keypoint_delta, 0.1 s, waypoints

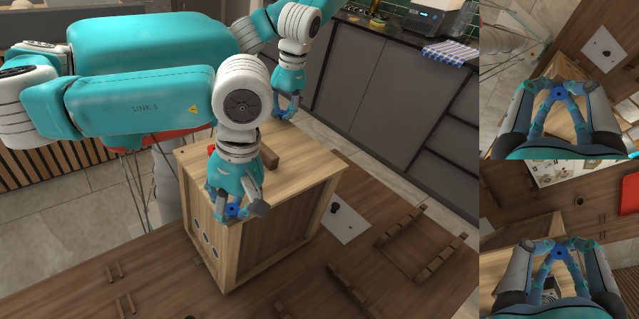R 12 361 283, -1 100 -1, -90 0 44, 19, tips 0 -17 122, 17 0 122, 0 16 122, -15 0 121. L 134 361 598, 0 100 0, 90 0 44, 20, tips 0 17 122, 17 0 123, 0 -16 122, -16 0 122. Base. Camera 650, 5 66 75, 100 -7 0

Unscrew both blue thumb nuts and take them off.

R500498500487500507513500493t500510495i485499492m500487494r513499494 L499498500486501493513501506t500485492i477501486m500519489r521501487 B501500500
